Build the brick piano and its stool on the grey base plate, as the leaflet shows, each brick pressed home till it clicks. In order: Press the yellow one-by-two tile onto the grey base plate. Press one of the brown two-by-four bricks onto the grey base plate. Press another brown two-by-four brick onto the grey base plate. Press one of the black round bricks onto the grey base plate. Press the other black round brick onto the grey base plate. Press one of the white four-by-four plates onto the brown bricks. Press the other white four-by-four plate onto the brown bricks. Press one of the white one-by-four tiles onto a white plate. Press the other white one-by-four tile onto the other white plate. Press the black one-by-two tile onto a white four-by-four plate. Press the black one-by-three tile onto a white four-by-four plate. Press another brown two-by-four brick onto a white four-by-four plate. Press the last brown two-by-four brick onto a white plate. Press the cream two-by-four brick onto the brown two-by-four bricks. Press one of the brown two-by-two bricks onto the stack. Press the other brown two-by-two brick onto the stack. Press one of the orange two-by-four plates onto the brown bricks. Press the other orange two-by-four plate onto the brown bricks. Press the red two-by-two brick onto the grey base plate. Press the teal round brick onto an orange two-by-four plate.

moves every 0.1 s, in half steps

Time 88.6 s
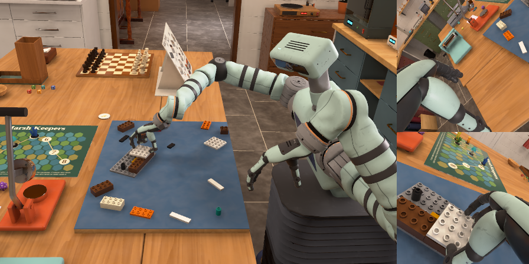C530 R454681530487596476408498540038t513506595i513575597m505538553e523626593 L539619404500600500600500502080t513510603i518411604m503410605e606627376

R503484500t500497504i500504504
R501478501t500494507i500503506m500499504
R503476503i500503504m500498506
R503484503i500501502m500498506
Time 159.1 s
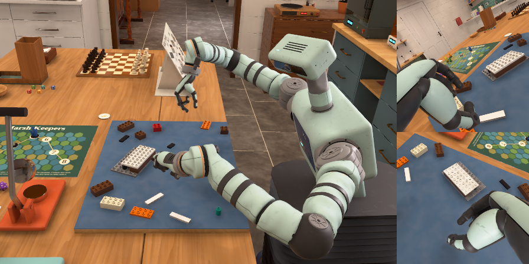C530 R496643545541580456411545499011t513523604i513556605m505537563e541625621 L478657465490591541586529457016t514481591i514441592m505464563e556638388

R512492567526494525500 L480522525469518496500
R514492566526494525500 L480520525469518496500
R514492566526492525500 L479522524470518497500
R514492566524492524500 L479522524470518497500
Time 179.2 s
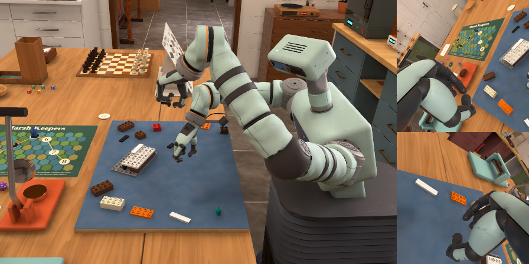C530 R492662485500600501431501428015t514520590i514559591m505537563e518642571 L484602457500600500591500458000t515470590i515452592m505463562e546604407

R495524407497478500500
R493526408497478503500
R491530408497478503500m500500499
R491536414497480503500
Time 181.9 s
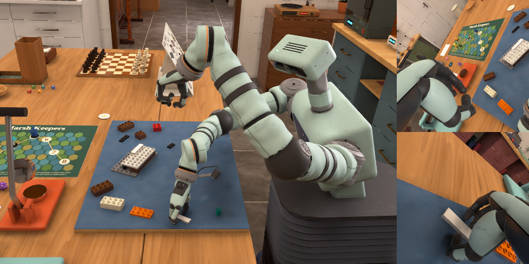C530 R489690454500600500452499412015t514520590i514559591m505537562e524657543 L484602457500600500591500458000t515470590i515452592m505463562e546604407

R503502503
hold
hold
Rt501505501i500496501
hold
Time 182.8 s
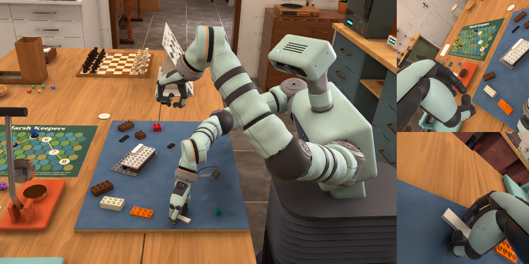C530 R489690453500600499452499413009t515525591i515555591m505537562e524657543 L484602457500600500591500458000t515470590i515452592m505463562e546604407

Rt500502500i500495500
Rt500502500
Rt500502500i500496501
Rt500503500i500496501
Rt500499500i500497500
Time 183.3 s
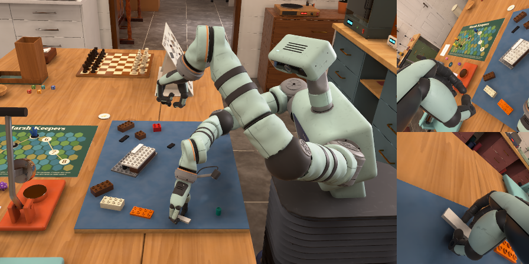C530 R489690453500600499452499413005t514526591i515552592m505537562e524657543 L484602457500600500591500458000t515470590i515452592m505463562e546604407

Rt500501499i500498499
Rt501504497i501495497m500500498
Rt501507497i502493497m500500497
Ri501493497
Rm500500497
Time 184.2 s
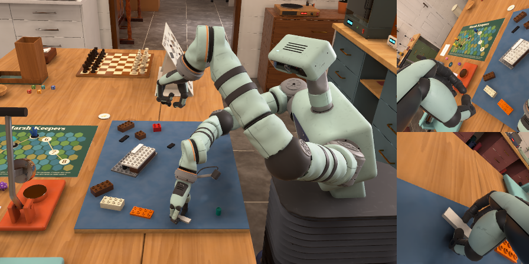C530 R489691454500600500452499412004t515527590i515552591m505537556e524658543 L484602457500600500591500458000t515470590i515452592m505463562e546604407

R503484503m500500498
R503470503
R503448503
R502426504i501492497m500501498
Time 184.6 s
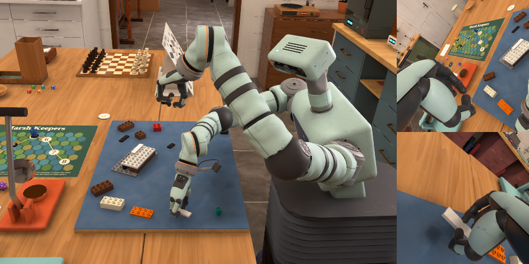C530 R489682454499600500452499412004t515527590i515551591m505537554e523654543 L484602457500600500591500458000t515470590i515452592m505463562e546604407

R491426519500510500500
R475444540500526500500
R465464554499534499500
R461478559499536499500
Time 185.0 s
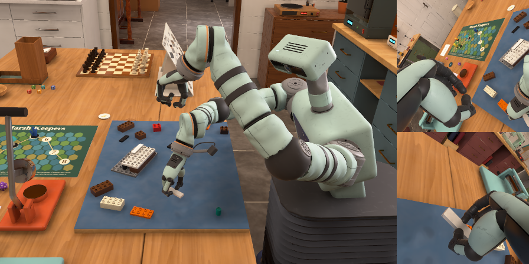C530 R483672463500600499435499424005t515527590i515551591m505538553e521647548 L484602457500600500591500458000t515470590i515452592m505463562e546604407

R461484559499536499500
R462488557500536500500
R464490556500538500500
R464492556499538499500
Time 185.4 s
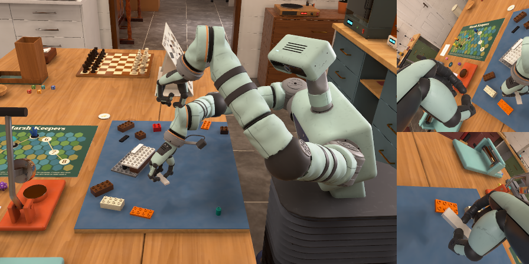C530 R474670475500600498416499446005t515527590i515551591m505538553e519645556 L484602457500600500591500458000t515470590i515452592m505463562e546604407

R462494557499536499500
R461494559500536500500
R464496559500536500500
R464496559499536499500
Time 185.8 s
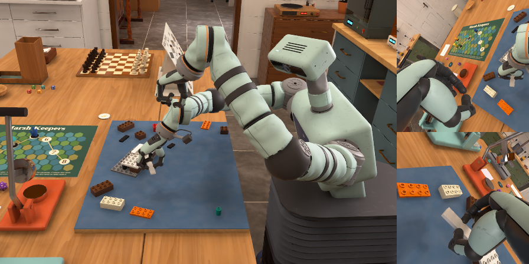C530 R465670488500600497404500471005t515527590i515551591m505538553e518644561 L484602457500600500591500458000t515470590i515452592m505463562e546604407

R462498557499538499500
R462500557499538499500
R462500557500536500500
R462502557500536500500
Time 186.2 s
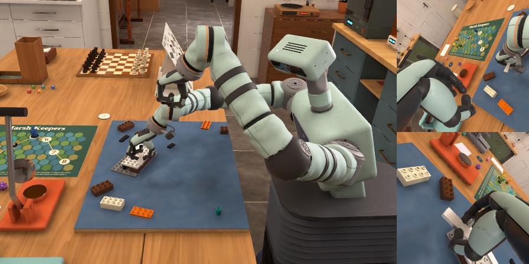C530 R456670500501600495400501499005t515527590i515551591m505538553e518643565 L484602457500600500591500458000t515470590i515452592m505463562e546604407

R462504557499536499500
R464506559499536499500
R465510557499536499500
R464516556500536497500
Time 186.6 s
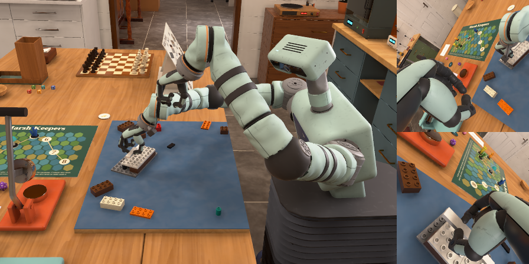C530 R447673513501600494404503527005t515527590i515551591m505538553e518643566 L484602457500600500591500458000t515470590i515452592m505463562e546604407

R472522547501530499500
R485526529500518500500
R494522513499508501500
hold
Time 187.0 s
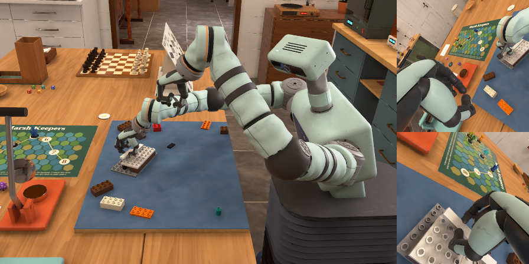C530 R443678518501600493408504539005t515527590i515551591m505538553e518644564 L484602457500600500591500458000t515470590i515452592m505463562e546604407

R504498501501500501500
hold
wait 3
R504498501
hold
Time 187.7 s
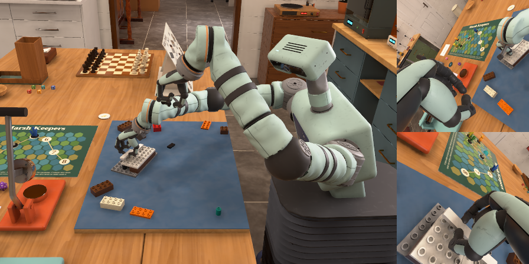C530 R443679518501600494408503539005t515527590i515551591m505538553e518644564 L484602457500600500591500458000t515470590i515452592m505463562e546604407

R506496502
hold
hold
R503502503503500503500
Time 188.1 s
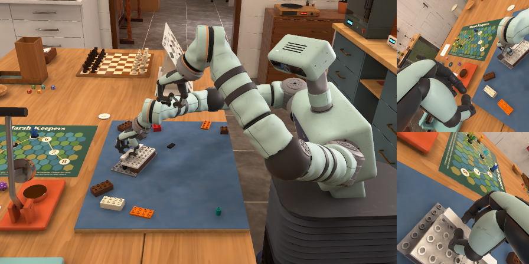C530 R443679518500600494408502539005t515527590i515551591m505538553e518644564 L484602457500600500591500458000t515470590i515452592m505463562e546604407

R504506501507498504500
R504508501510496504500
R504506504507496504500
R504502504503498503500
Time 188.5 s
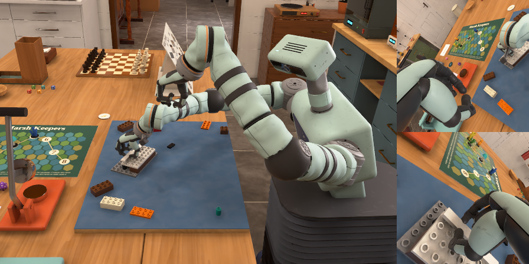C530 R443681518498600500407498537005t515527590i515551591m505538553e518646564 L484602457500600500591500458000t515470590i515452592m505463562e546604407

R504502504
hold
hold
R503500503
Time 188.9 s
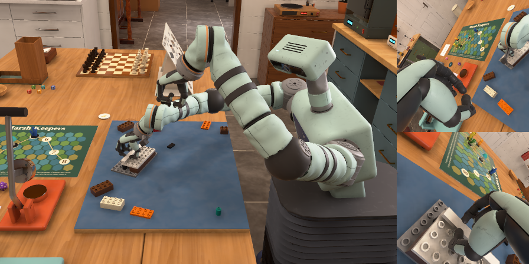C530 R443681518497600500407497537005t515527590i515551591m505538553e518646565 L484602457500600500591500458000t515470590i515452592m505463562e546604407

hold
R503500503
R503502503
Rt500507498i502492496
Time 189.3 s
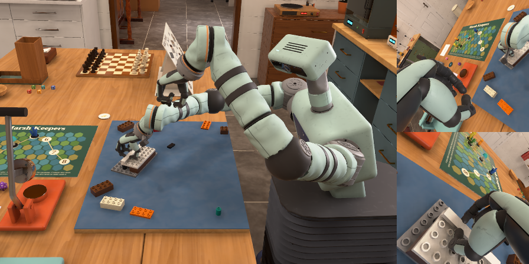C530 R443682518497600500407497537005t515527590i515551591m505538553e518646565 L484602457500600500591500458000t515470590i515452592m505463562e546604407

R503504503
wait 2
R503502503t499503499i500496498
R503498503t499500500i499500500
Rt500499500i500501500
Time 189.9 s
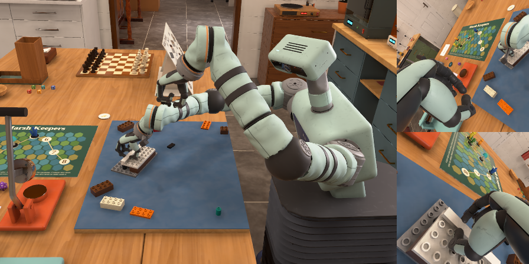C530 R443682518498600500407498537005t515527590i515551591m505538553e518646564 L484602457500600500591500458000t515470590i515452592m505463562e546604407

R503496503t500498500i500502500
R503488503t500497501i500502500
R504480501t500496501i500503500
R506482502t500498500m500500501
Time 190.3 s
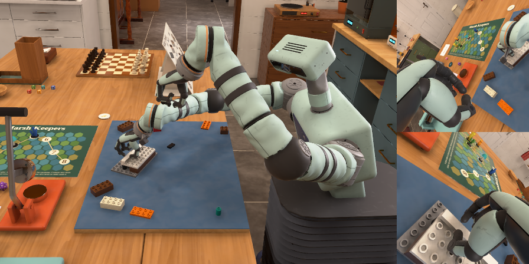C530 R443680518497600500407498537009t515524590i515554592m505538553e518645564 L484602457500600500591500458000t515470590i515452592m505463562e546604407

Ri499502500m500499505
Rt499500500m500500505
Rm500500505
Rt500502501i500497500m500500506
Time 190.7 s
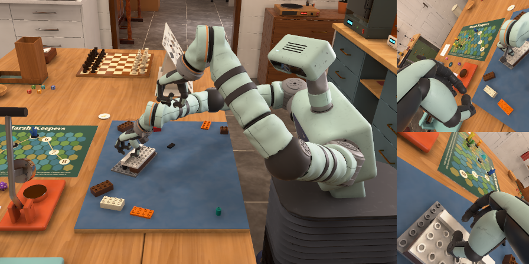C530 R443679518497600500407497537011t515523590i514556592m505537558e518645565 L484602457500600500591500458000t515470590i515452592m505463562e546604407

R501498501501500499500t500505500i500495500
R501498501501500496500
Rt500503500i501495500
R503498503499500499500
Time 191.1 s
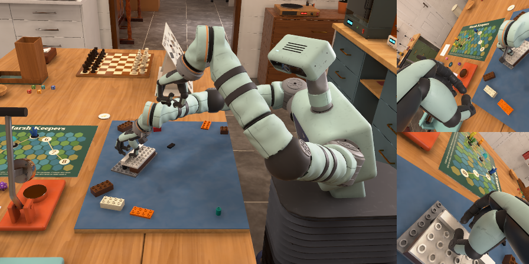C530 R443679518500600501407499537004t515527590i515551592m505537562e518645563 L484602457500600500591500458000t515470590i515452592m505463562e546604407

R503500503t500501500
R503504503t500501500
R504506504t500502500
R506510502t500501499i500497499
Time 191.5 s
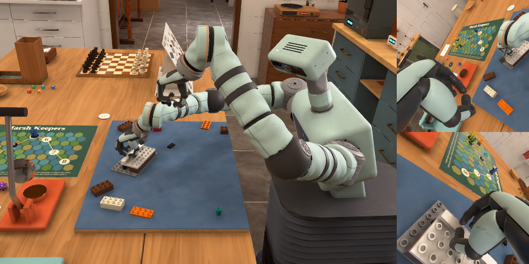C530 R443680518500600500407500537001t515529590i516548591m505537563e518645563 L484602457500600500591500458000t515470590i515452592m505463562e546604407

R503514503t501506497i501492496m500500498e501500493
R503516503t501510495i502488494m500500497e501502493
R503516503i501492496e500508494
R503518503t501505498i501496499m500500497
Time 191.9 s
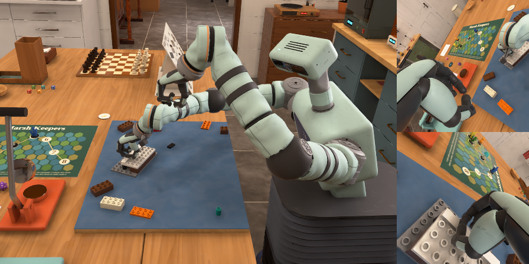C530 R443682518499600500407499537000t515533587i518542588m506537560e518645563 L484602457500600500591500458000t515470590i515452592m505463562e546604407

Rt500503500i499499501
Rt500501501i497501502m500500497
R502508504i498501502
R500502506t501500502m500500497
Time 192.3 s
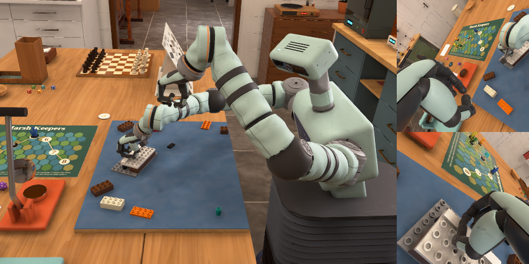C530 R444682518499600500407499536000t515533587i517542588m506537557e518645563 L484602456500600500591500458000t515470590i515452592m505463562e546604407

R500496506i499502503
R503490505t500499501m500500498
R504482504t500499501i499503502
R504474501t499498502i499505502m500500505
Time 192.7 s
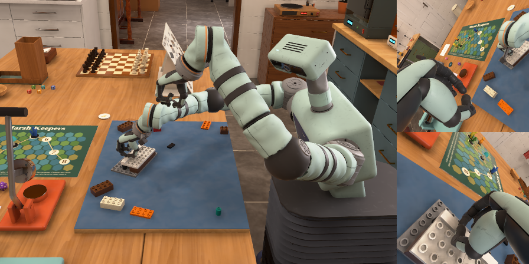C530 R443680518500600500407500537000t515532589i516544590m506537554e518644564 L483602457500600500591500458000t515470590i515452592m505463562e546604407

R504480501t500499502
hold
hold
Rm500500502
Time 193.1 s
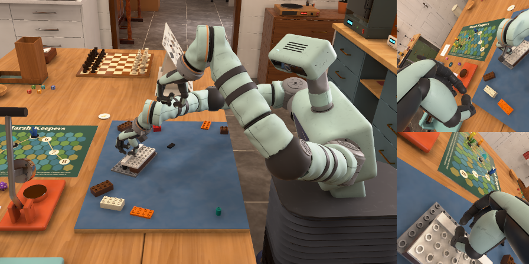C530 R443678518500600500407500537000t515531591i515549592m506537560e518643563 L484602457500600500591500458000t515470590i515452592m505463562e546604407

hold
hold
R504486504m500500502
R504474504
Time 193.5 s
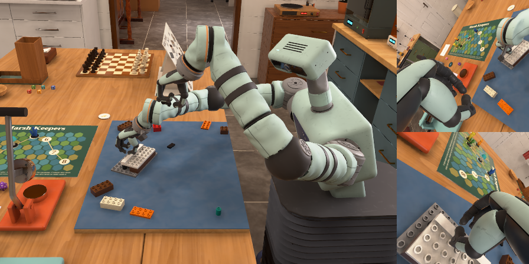C530 R443677518500600500407500537000t515531591i515549592m506537561e518643563 L484602457500600500591500458000t515470590i515452592m505463562e546604407

R504468501
R504468501
R503480503
R503492503
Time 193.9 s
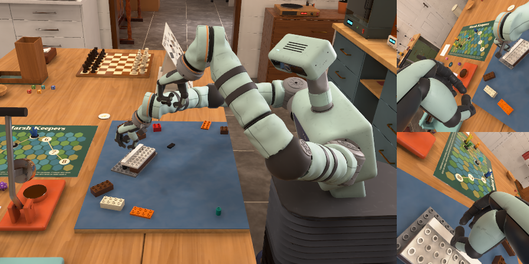C530 R443672518500600500407500537000t515531591i515549592m506537563e518640563 L484602457500600500591500458000t515470590i515452592m505463562e546604407

hold
hold
B503498500
B513493499
B526487499
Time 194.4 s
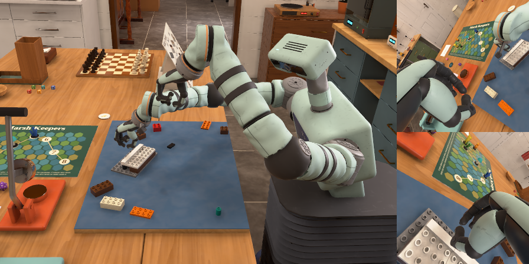C530 R442670519499600501407499537000t515531591i515549592m506537563e516640564 L483601457499600501591501458000t515470590i515452592m505463562e543604409

B536482498
B542479498
B543479498
R508490500500500500500 B539481498
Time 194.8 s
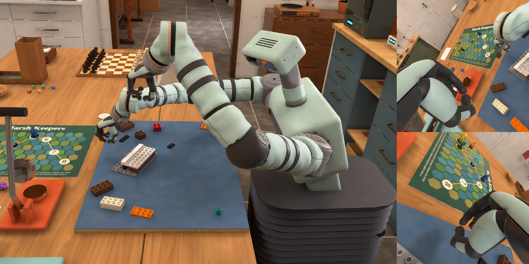C530 R422673530500600500407500537000t515531591i515549592m506537563e498640573 L462603468501600500591499457000t515470590i515452592m505463562e525604418

B529485498
R511490499 B517491499
hold
hold
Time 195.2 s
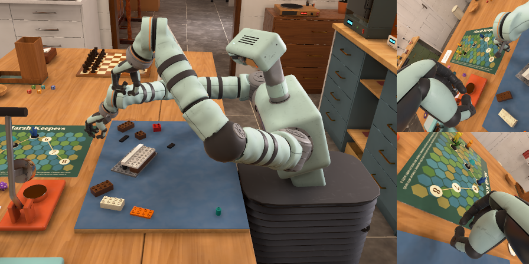C530 R414672535500600500407500538000t515531591i515549592m506537563e490640578 L454602473500600500590500457000t515470590i515452592m505463562e517604421

hold
hold
hold
hold
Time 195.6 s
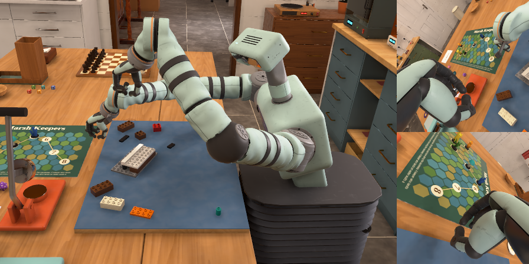C530 R415672534500600501407500538000t515531591i515549592m506537563e490640577 L454602472500600500590500457000t515470590i515452592m505463562e516604422

hold
hold
R504496501
hold
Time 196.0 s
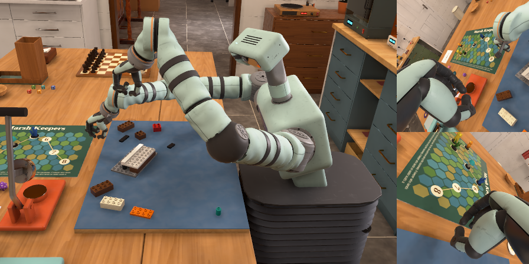C530 R415672534500600500407500538000t515531591i515549592m506537563e490640577 L455602472500600500590500457000t515470590i515452592m505463562e517604422

R503496503
Re500480500
Re500464503
Re503462500
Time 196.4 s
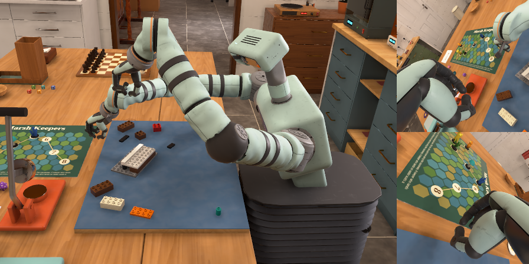C530 R415672534500600501407500538000t515531591i515549592m506537563e490636578 L454602472500600500590500457000t515470590i515452592m505463562e516604422

Re502464494
Re504472493
hold
hold
